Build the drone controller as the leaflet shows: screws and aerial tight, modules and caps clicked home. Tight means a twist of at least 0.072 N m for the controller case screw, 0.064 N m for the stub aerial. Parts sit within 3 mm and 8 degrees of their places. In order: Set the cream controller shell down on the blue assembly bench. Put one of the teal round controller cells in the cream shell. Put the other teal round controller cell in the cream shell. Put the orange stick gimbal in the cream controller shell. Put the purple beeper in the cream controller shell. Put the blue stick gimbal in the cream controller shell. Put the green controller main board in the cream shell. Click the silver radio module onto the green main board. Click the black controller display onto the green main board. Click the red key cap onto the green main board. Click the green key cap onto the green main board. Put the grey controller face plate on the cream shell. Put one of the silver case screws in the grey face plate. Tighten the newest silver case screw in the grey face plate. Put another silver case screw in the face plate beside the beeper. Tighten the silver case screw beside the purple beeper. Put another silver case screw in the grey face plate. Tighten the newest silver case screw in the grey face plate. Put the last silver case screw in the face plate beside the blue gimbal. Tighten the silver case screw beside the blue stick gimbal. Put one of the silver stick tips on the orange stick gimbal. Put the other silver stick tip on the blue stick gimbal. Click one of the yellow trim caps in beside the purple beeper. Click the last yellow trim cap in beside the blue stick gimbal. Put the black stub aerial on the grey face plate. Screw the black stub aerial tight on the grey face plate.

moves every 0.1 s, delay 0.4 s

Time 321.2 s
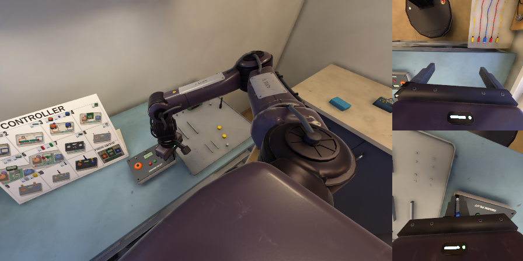C551 R471653332500600500447500415007e538560349 L398607231500600500415500447110e394526158 E454552

hold
R501501499499500500510
R501501499499499500507
R501501499500499500500
hold
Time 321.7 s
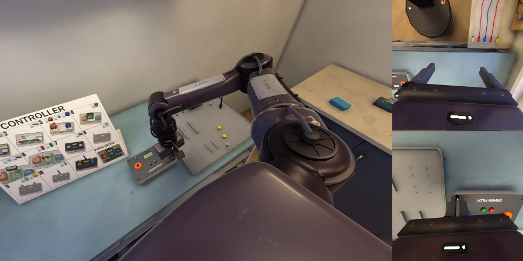C551 R471653332500600500424500435007e539561349 L398607231500600500415500447110e394526158 E454552

R501500500500495501500e498497500
R500499500500475501500
R500499500500454501500
R501499500500445500500e496493501
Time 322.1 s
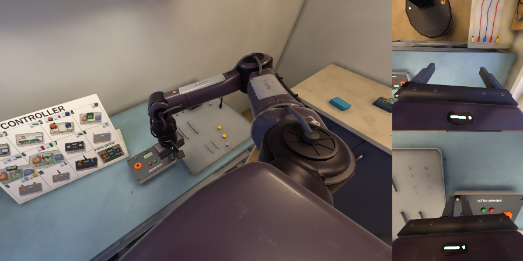C551 R471653332501600500424500435017e539561349 L398607231500600500415500447110e394526158 E454552

R501499500500443500500
R501499499500443500500
R501499499500443500500
R500499500500442501500e496492501
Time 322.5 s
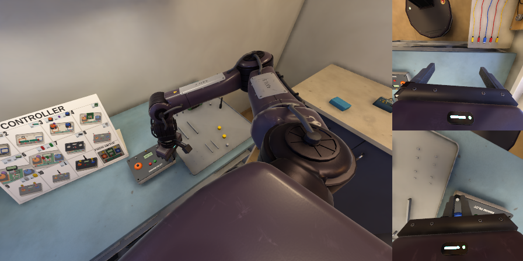C551 R471653332500600500463499407014e539560349 L398607231500600500415500447110e394526158 E454552

R500499500500443501500
R501499499501443500500
R501499499501442500500
R501499499500443500500e497492501
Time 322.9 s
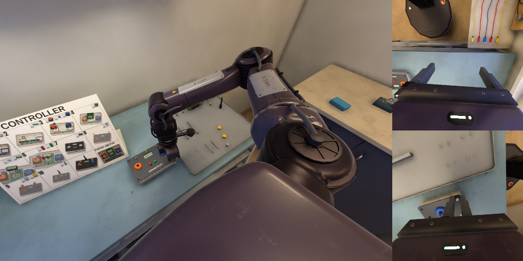C551 R471653332500600499548499412014e538557349 L398608230500600500415500447110e394526158 E454552

R501499499500443501500
R501499500500443501500e496492501
R501500500500443500500
R501500500500442500500
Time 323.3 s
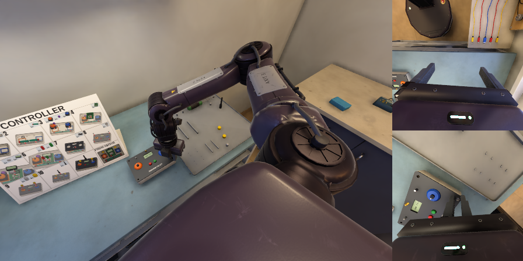C551 R471653332500600500598500482014e536554349 L398607231500600500415500447110e394526158 E454552

R501499500500443500500e495492500
R501499499500443500500
R500499499500443501500
R501500499500443501500e493491499
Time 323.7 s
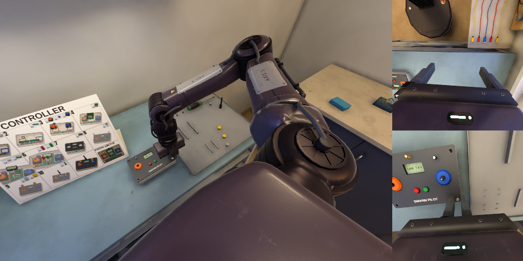C551 R471653332500600500577500564014e535550349 L398607230500600500415500447110e394526158 E454552

R501500500500443500500e496498500
R501499500500443500500
R502500500500443500500
R501500500500442501500e500502500
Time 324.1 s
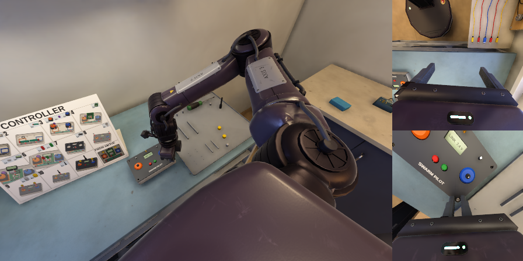C551 R471653332500600500499500600014e534547349 L398607230500600500415500447110e394526158 E454552

R501500499500446501486
R501500499500467500500
R500499500
hold
